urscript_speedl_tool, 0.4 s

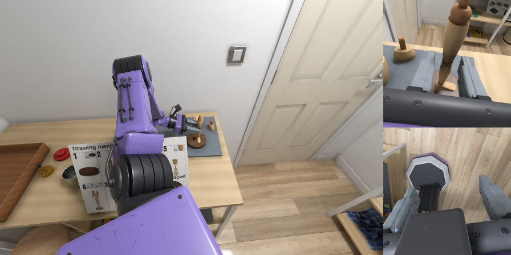R 481 350 -165, 0 100 0, 47 0 -88, 94. L 31 603 564, 94 35 1, 1 0 -100, 36. Base. Head 62 47. Camera 721, 0 73 69, 100 0 0

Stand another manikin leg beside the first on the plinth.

speedl(in_tool([0.000, 0.000, 0.000, 0.00, 0.00, 0.00]), a=5) # right
rq_move(0) # right
speedl(in_tool([0.000, 0.002, -0.113, 0.00, -0.07, 0.09]), a=5) # left
rq_move(157) # left
set_base([0.000, 0.000, 0.000])
set_head([0.00, 0.00])
